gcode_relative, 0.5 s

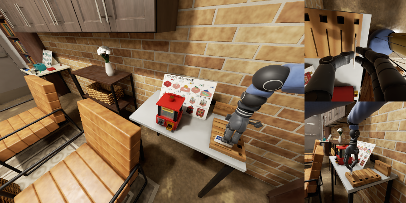R 484 -402 76, -7 4 -100, -90 44 8, 0, tips 0 -12 175, 15 8 177, -15 8 177. Base. Head 4 37. Camera 128 -27 587, 80 7 -60, 7 -100 -2

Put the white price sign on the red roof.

G91 G1 X62.1 Y58.8 Z68.7
